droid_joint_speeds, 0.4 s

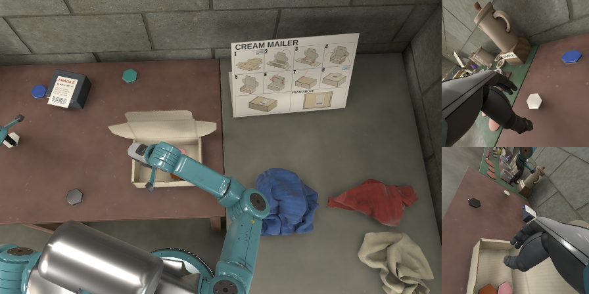R joints 62 12 -59 106 51 -81 11, 439 63 166, 0 0 -100, 44 90 0, 29, tips 15 25 124, 21 69 126, 4 69 126. L joints 29 67 -20 97 33 -89 80, 471 561 124, 0 0 -100, -39 -92 0, 74, tips 15 -2 124, 21 -91 125, 4 -92 125. Torso joints 292. Base. Camera 113 -230 1384, 32 5 -95, 14 -99 0

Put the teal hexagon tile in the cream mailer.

[0.00, 0.00, 0.00, 0.00, 0.00, 0.00, 0.00, 0.70, 0.000, 0.000, 0.000, 0.000, 0.000, 0.000, 0.000, 0.000, 0.000, -0.01, 0.01, 0.00, 0.01, 0.00, 0.00, 0.00, 0.22, 0.000, 0.000, 0.000, 0.000, 0.000, 0.000, 0.000, 0.000, 0.000, 0.000, -0.003, 0.048, -0.483]
